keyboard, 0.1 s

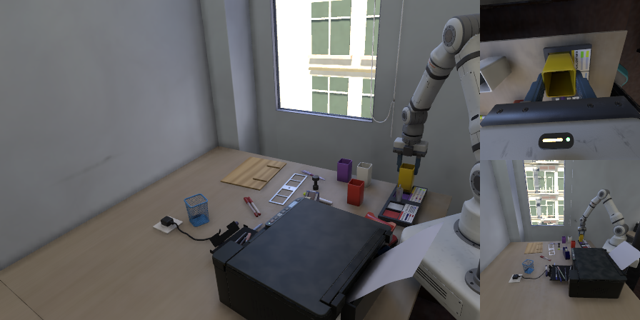R 591 680 1225, -1 100 0, 81 0 -58, 50. Base. Camera 785, -4 43 90, 100 9 0

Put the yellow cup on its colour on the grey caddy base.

> f2 x3
